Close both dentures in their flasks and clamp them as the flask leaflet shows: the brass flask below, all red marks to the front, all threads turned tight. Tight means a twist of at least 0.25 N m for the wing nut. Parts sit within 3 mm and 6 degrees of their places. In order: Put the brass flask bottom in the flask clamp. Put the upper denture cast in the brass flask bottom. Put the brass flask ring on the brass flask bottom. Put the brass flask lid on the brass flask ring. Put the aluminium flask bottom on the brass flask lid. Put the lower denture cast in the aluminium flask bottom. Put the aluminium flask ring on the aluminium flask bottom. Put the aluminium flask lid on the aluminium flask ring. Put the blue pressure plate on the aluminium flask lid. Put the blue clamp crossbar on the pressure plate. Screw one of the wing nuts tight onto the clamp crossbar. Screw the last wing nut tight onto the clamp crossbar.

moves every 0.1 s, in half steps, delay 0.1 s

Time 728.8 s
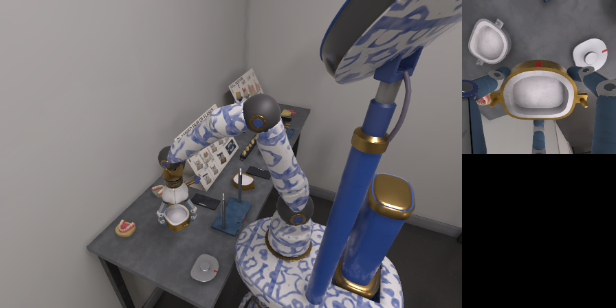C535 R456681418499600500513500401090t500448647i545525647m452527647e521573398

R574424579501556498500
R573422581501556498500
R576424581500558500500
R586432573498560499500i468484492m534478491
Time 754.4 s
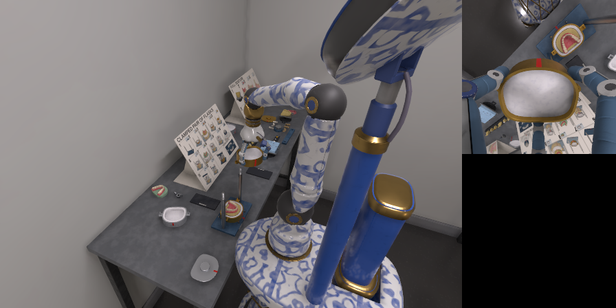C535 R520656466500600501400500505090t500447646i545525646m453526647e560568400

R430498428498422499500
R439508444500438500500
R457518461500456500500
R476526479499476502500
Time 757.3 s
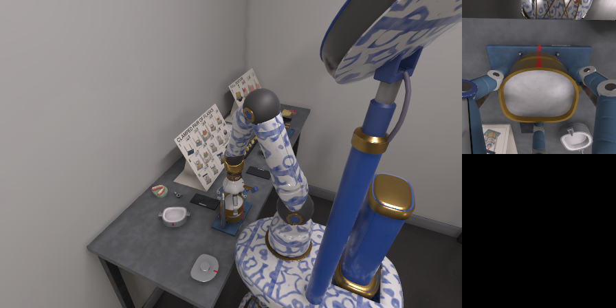C535 R504705450500600500419500442090t500447646i545526646m453526647e520574408

R501508498
R501508498
R500508500
R500508500
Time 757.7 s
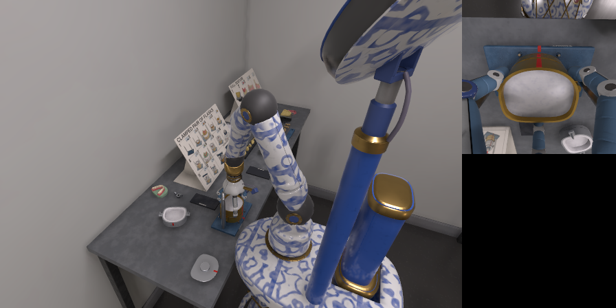C535 R504707450500600500419500442090t500447646i545526646m453526647e518575409

R500506500
R500506500
R500508500
R500498500
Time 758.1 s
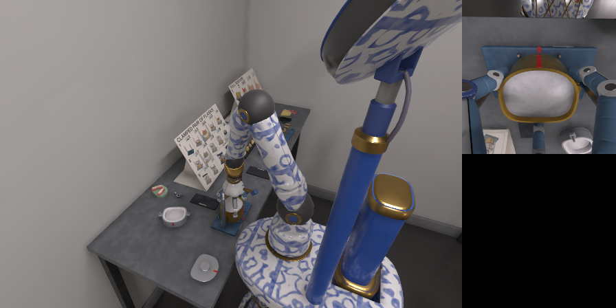C535 R504709450500600500419500442090t500447646i545526646m453526647e517576411

hold
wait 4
Rt500520498i469486493m532485493
R500500500502500501500t500508500i486495499m514494499
Rt500499500i500500501m500500501
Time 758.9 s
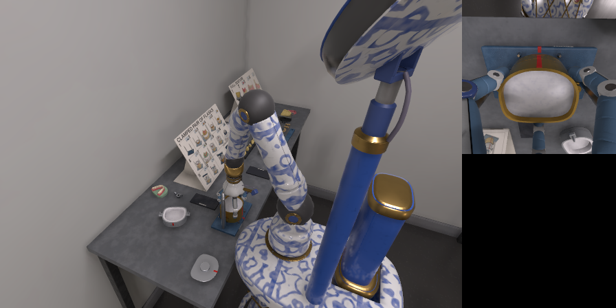C535 R504708450500600500419500442090t500447646i545526646m453527647e517576411

Rt500499500i501501500m499500500
Rt500498500i501501500m499501500
R498496499t500498500i501501500m499501500
R498478499t500496500i504502500m497502500
R500454500t500495500i505503500m496503500
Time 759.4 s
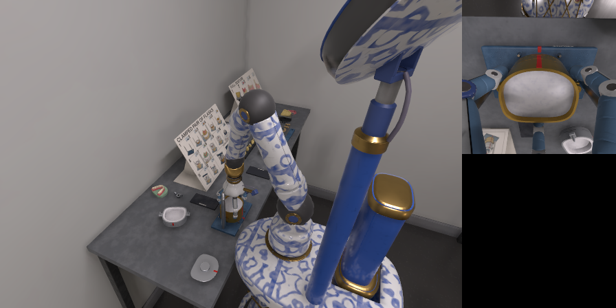C535 R504708450500600500419500442096t500444647i548527647m450528647e518575410

R500416500t500497500i504502500m498502500
R499386497t500499500m500501500
R501370498m501500500
R503368499t500505500i498499500m502499500
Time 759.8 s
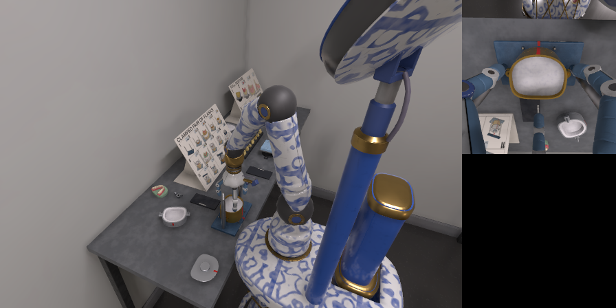C535 R504693449499600500419499441104t500440647i552530647m447530647e534569403

R503378502t500511500i493496500m506496500
R502394501t500511500i490494500m510494500
R500422500t500508500i490494500m510494500
R498452499t500504500i490494497m510494499
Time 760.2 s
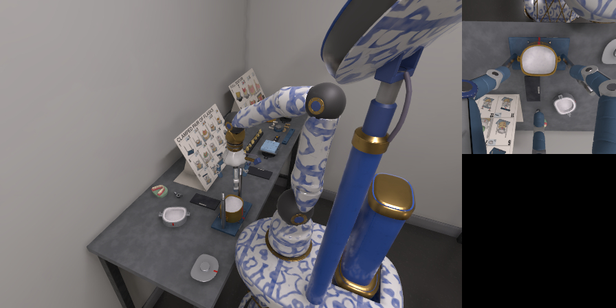C535 R504668449499600501419500442090t500449647i547526647m453527647e560568402

R498476499t500503500i489494493m510494494
Rt500507496i489494489m510494490
Rt500510492i494497493m510494487
Rt500512488i496498494m504498494
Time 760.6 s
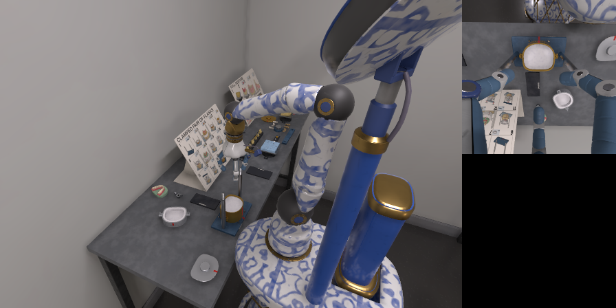C535 R504661449500600500419500442065t500455646i533519640m466519642e564569402

Rt500508491i497499495m503498495
Rt500503496 B500499500
B500496500
Rt500500499 B500491500
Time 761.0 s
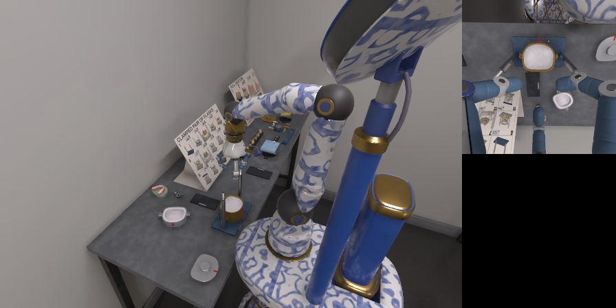C535 R504661449500600500419500442049t500467634i528516633m472516633e563569402

Rt500502499i499499500m501500500 B500485500
Rt500501502i496498499m504498499 B500480500
Rt500499501i501500500m500501500 B500475500
Rt500500499i501500500m500500499 B500471501
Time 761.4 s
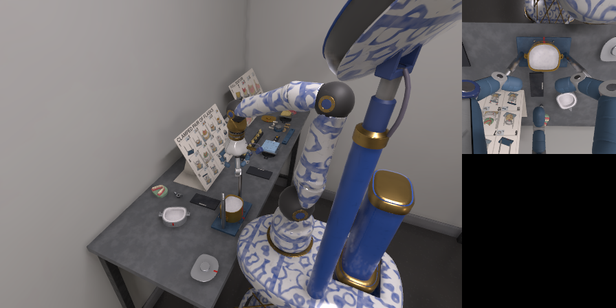C535 R506661454500600500419500442047t500467634i526516632m473515632e566569407

Rt500501497i502501501m498501500 B500466501
B500462500
B500458500
B500455501
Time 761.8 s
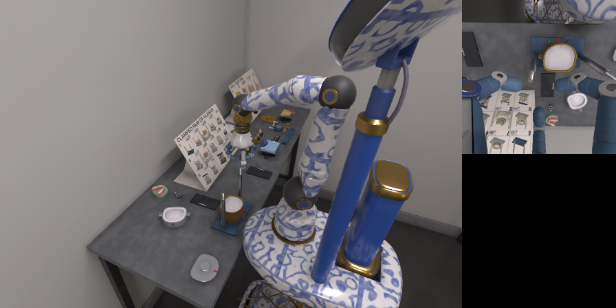C535 R512661466500600500419500441047t500468633i527516633m473516632e572569419

B500451501
B500448500
B500445500
B500443501
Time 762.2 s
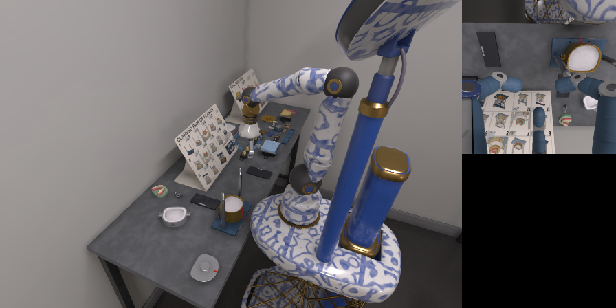C535 R521661484500600500419500441047t500468633i528516633m473516632e580569437

B500441501
B499440501
B499440500
B500439500
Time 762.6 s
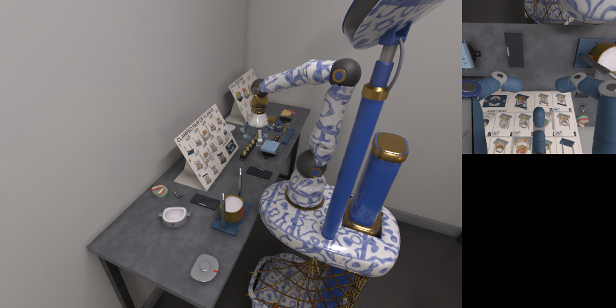C535 R531661506500600500419500441047t500468633i528516633m473516632e591569459

B500439500
B500438501
B500440501
B500442501
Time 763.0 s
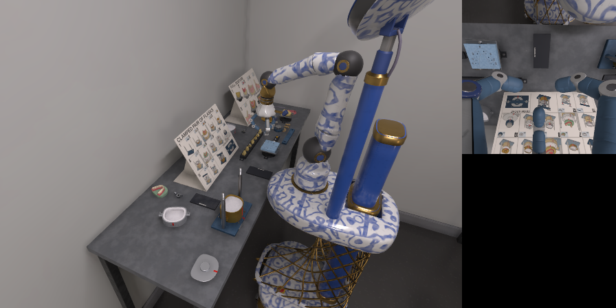C535 R542661529500600500419500441048t500468633i528516633m473516632e602569482

B500443501
B500445501
B500448500
B500451500
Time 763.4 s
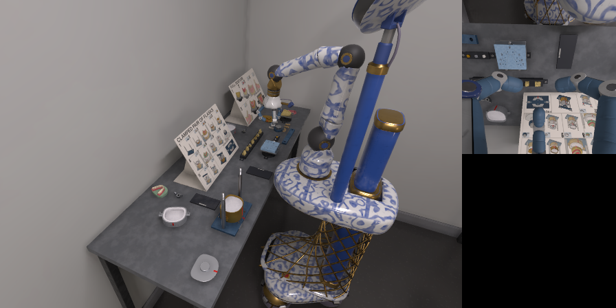C535 R552661550500600500419500441048t500468633i528516633m473516632e612569504

B500454500
B500457501
B500462501
B500466500
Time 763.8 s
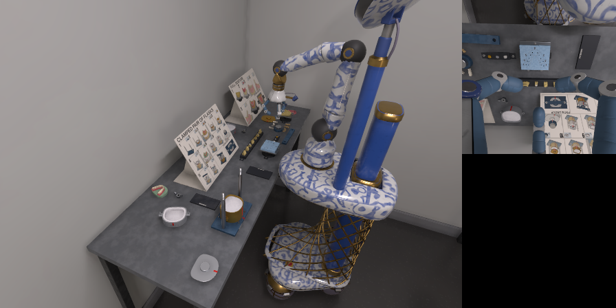C535 R560661568500600500419500441048t500468633i528516633m473516632e620569521

B500471500
B500475500
B500480500
B500485500
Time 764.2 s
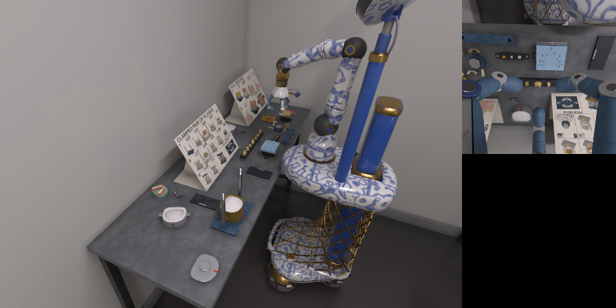C535 R566661579500600500419500441048t500468633i528516633m473516632e625569533

B500491500
B500496500
hold
hold
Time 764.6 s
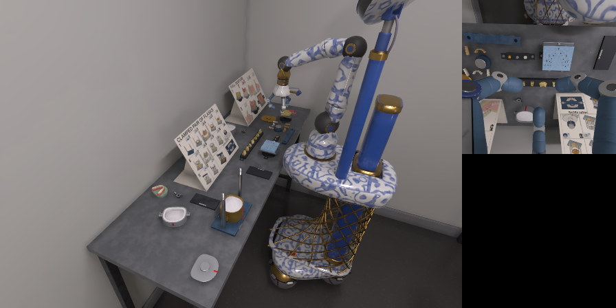C535 R567661584500600500419500441048t500468633i528516633m473516632e627569537

R500506514500506500500
R499516533500514500500
R498532562500528500500
R498544587500540500500
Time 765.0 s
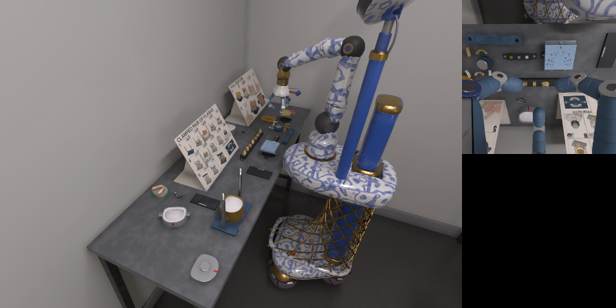C535 R567663586500600500417500444048t500468633i528516633m473516632e623568537

R500552605500546500500
R499554614500550500500
R499556614502550501500
R499558614502552501500
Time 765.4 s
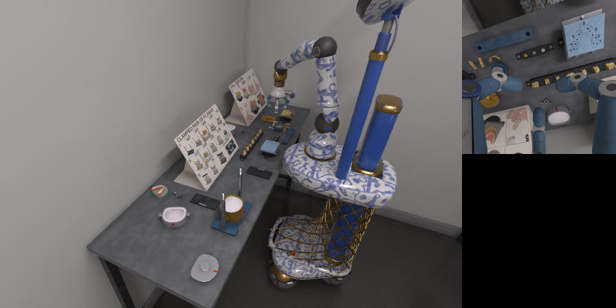C535 R567672606500600499404500473048t500468633i527516633m473516632e594571540

R500556612503552499500
R499556614502550501500
R499556614502550501500
R500556612502550501500
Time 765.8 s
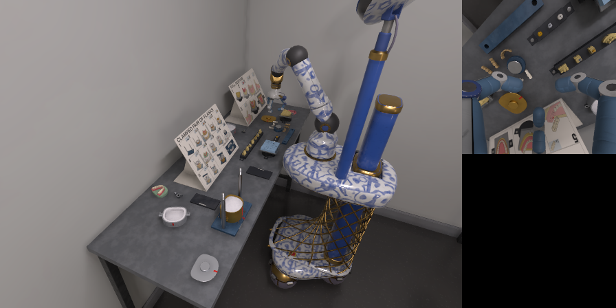C535 R567684630501600499400501509048t500468633i527516633m473516632e572584558

R498556611502550501500
R498556611503552502500
R497556610503552502500e490598588
R496554607502550501500e501604586
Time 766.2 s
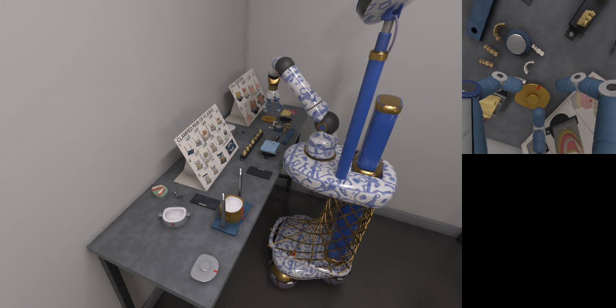C535 R567696653501600499410501544048t500468633i527516633m473516632e566602578

R498546594502542501500e515594576
R500538578503534502500
R500526553503526502500
R498516535502516504500
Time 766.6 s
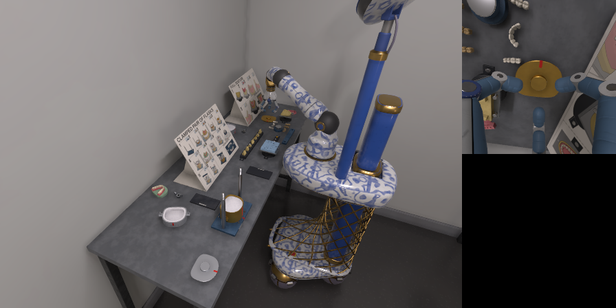C535 R567705672501600499427501569048t500468633i527516633m473516632e568622594

R499506516501508503500
hold
hold
hold
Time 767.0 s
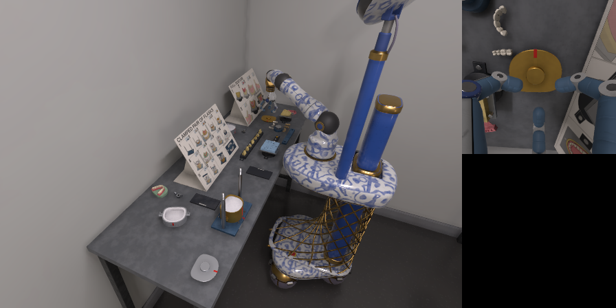C535 R567708677500600499433501574048t500468633i527516633m473516632e571627598

hold
R506518502
R512536501501502498500
R512554501
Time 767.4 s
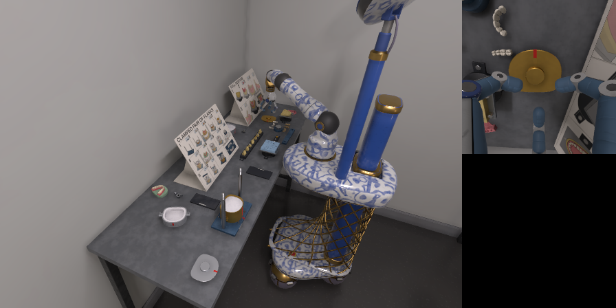C535 R567709677500600500433500574048t500468633i527516633m473516632e571627598

R506560499
R503554499
R501540498
R500520500502500501500
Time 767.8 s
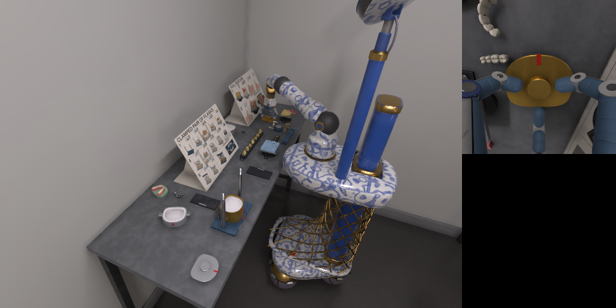C535 R569720677501600500433501575048t500468633i527516633m473516632e570633600

hold
hold
Rt500502500i498499500m502499500
Rt500508500i493496500m507496500
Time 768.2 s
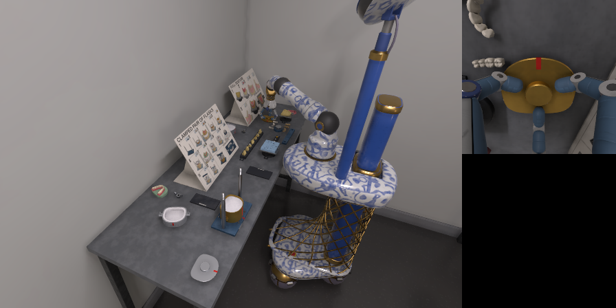C535 R569722677500600501433500575047t500468632i527516632m473516632e570633600

Rt500511500i490494500m510494500
Rt500510501i490494501m510494501
Rt500501500i496498500m505497500
Rt500504497i494496495m506497495
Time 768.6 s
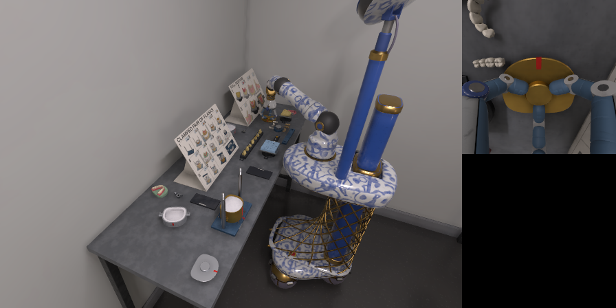C535 R569722677500600501433500575031t500476633i521512633m480512633e570633600

Rt500510493i486492489m513492489
Rt500515491i481489485m518490485
Rm517490487
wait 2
R500480500
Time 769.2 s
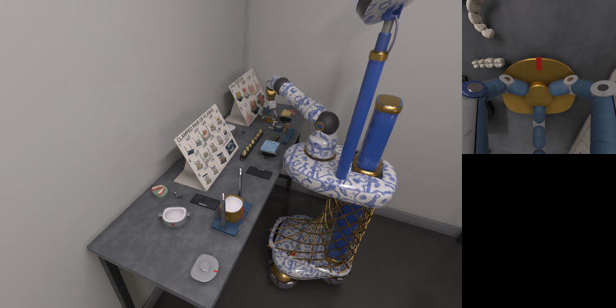C535 R569723677500600500433500575030t500476631i520511631m481511631e570634600

R499454497
R497416486502494501500e488446475
R495388472500488500500
R490384444500480500500
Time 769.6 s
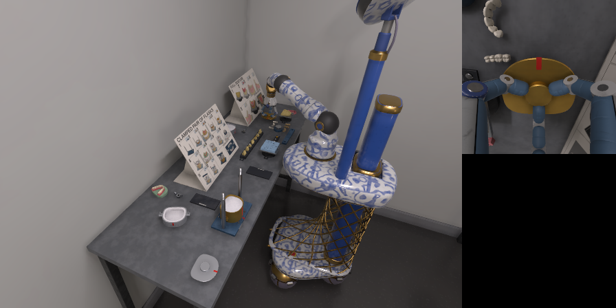C535 R569714676500600501432499574030t500476632i520511631m480511631e569628597

R488398419501472498500
R485418392499462497500
R484440379498458499500e486402398
R484454372498454499500e495410394
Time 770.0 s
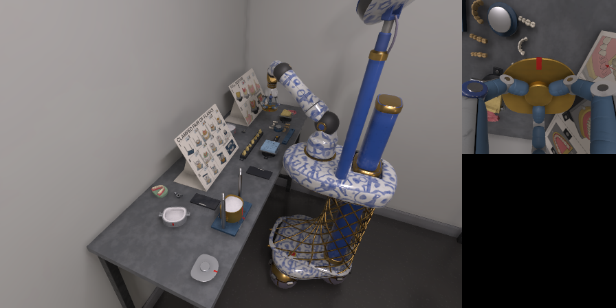C535 R566694661500600502420499560030t500476632i520511631m480511631e565607582

R484458369498454499500
R482460368497454498500
R484460369497454498500
R484460369498454499500
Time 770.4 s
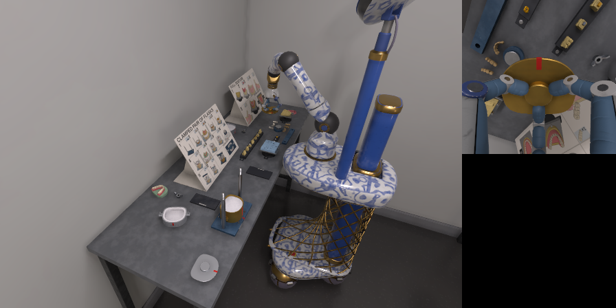C535 R563685634500600502405499531030t500476632i520511631m480511631e568588560

R482460368498452499500e569436404
R482460368498452499500
R482462368497454498500t500514491i483489487m517490488
R484460369498454499500
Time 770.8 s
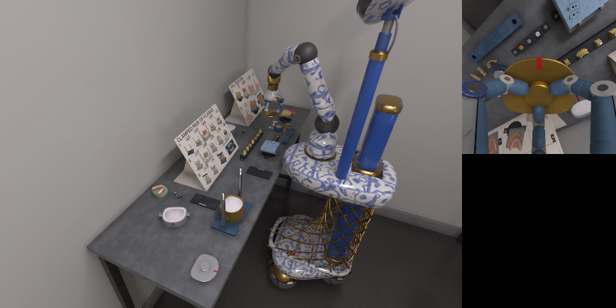C535 R559678608500600502400500499030t500476632i520511631m480511631e583574540

R484460369498454499500
R484462369498454499500
R484462372498454499500
R485464385498458499500
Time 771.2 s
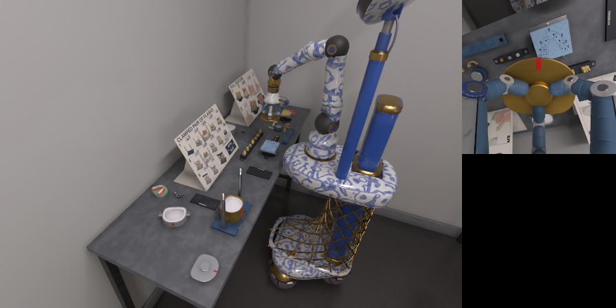C535 R556671581500600501406500467030t500476632i520511631m480511631e612568537

R489468404497466501500
R489478432497476501500
R494486457497484501500
R496492478498492499500
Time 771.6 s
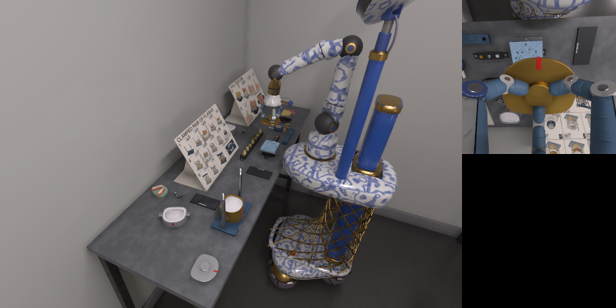C535 R553665561500600501417500444030t500476632i520511631m480511631e625569541

hold
hold
hold
B500501500
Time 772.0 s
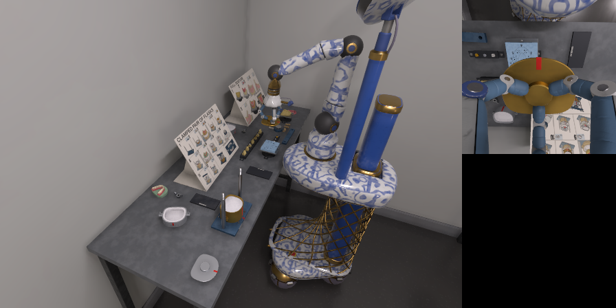C535 R553664558500600501419501442030t500476632i520511631m480511631e625569541

B500504500
B500510500
B500516500
B500521500
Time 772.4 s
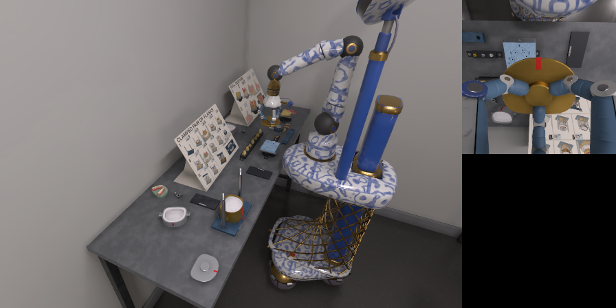C535 R552664556500600500419500442030t500476632i520511631m480511631e625569540

B500526500
B500530500
B500535500
B500539500
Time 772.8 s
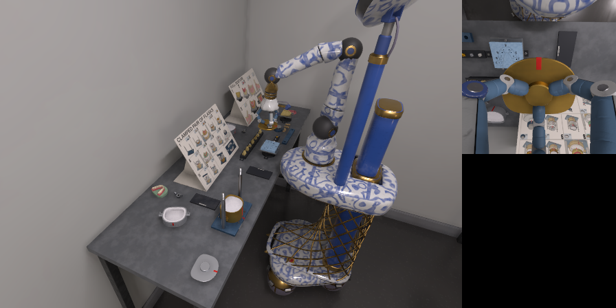C535 R547664546500600500419500442030t500476632i520511631m480511631e620569530

B500544500
B500546500
B500549500
B500551500
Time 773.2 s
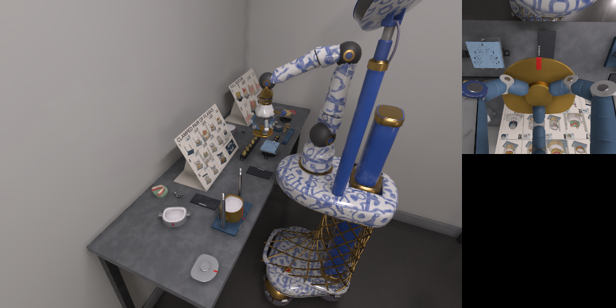C535 R539664529500600500419500442030t500476632i520511631m480511631e613569514

B500553500
B500555500
B500556499
Ri483488487 B500556499
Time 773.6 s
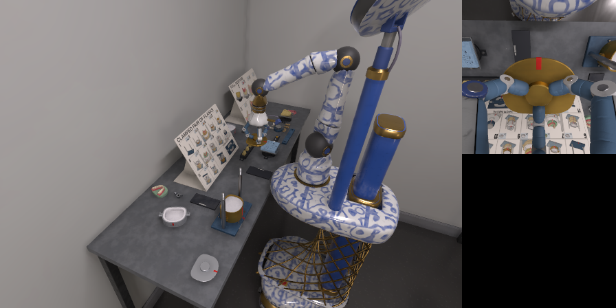C535 R530664509500600500419500442030t500476632i520511631m480511631e603569494

B500556500
B500555500
B500554500
B499553500
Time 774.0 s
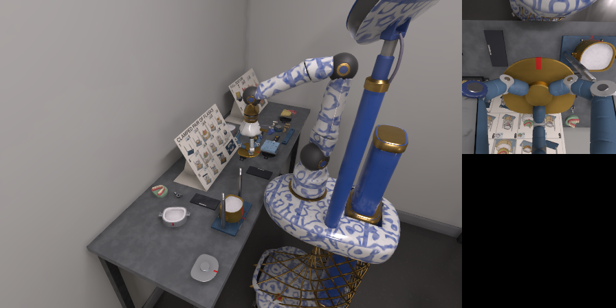C535 R520664488500600500419500442030t500476632i520511631m481511631e594569473

B499550500
B500547500
B500544500
R500498500 B500540500
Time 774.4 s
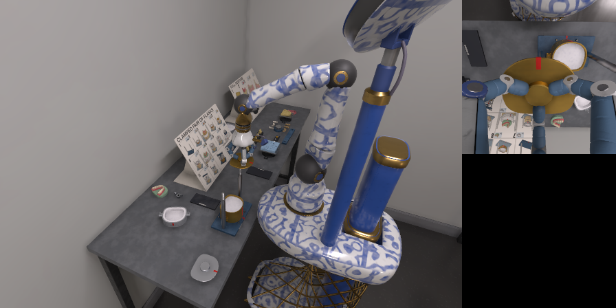C535 R511664469500600500419500442030t500476632i520511631m481511631e585569454

B500537500
B500532500
Rm516489489 B500527500
B500522500
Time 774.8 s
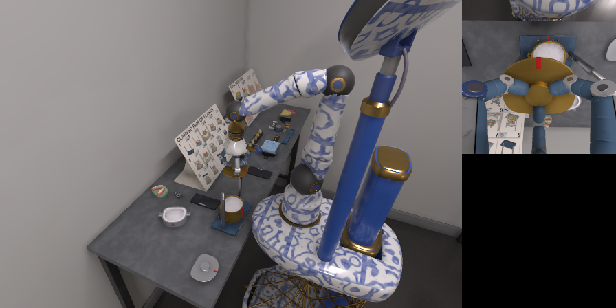C535 R505664456500600500419500442030t500476632i520511631m481511631e578569440

B500518500
B500512500
B500506500
hold
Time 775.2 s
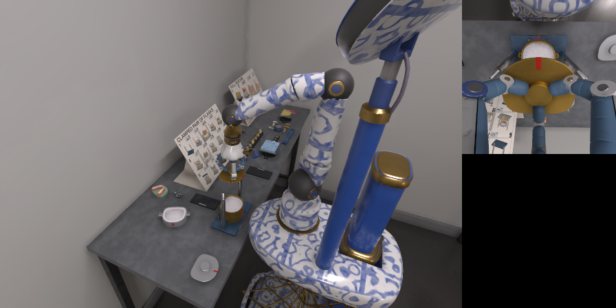C535 R502664450500600501419501442030t500476632i520511631m481511631e575569433

hold
hold
hold
R501514503
R499534504500502500500
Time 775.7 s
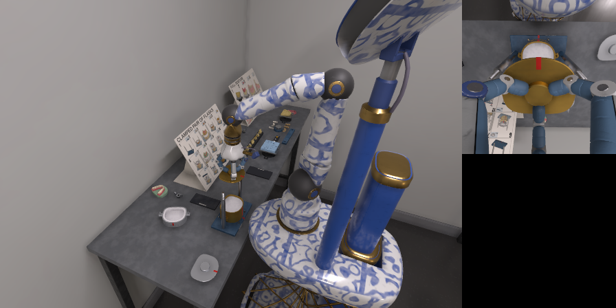C535 R502664450500600500419500442030t500476632i520511631m481511631e575569433

R501564503
R499588502
R500602500
R500604500
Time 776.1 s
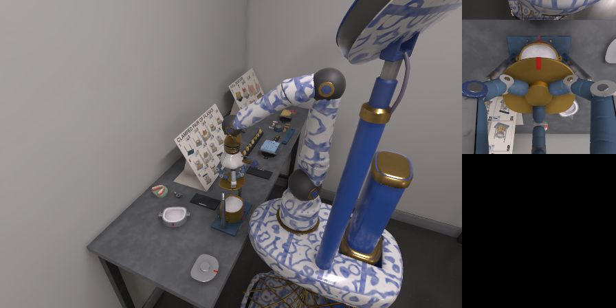C535 R502677450500600500418500442030t500476632i520511631m480511631e566568429

R502596501
R502582501
R502558501
R502534501t500515490i484488488
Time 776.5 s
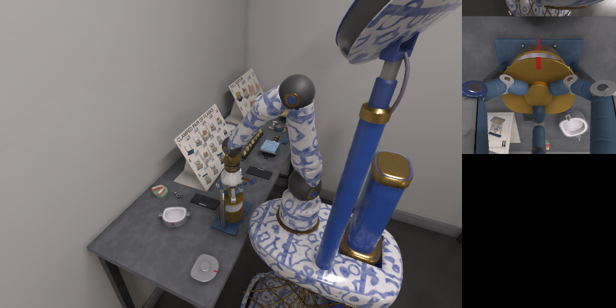C535 R502697450500600500418501443030t500476632i520511631m480511631e543570421

R502516501
hold
hold
hold
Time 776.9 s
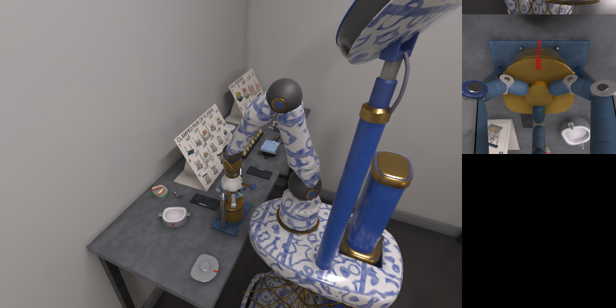C535 R502702451500600500418500443030t500476632i520511631m481511631e537572420

R500500500
R500504500
R500508500497502501500
R500508500
R500508500500500500500
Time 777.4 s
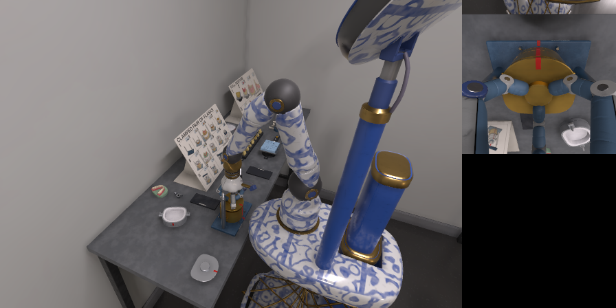C535 R502703451500600499418500443030t500476632i520511631m481511631e536572421

R500508500
R500510500
R500510500
R500498500
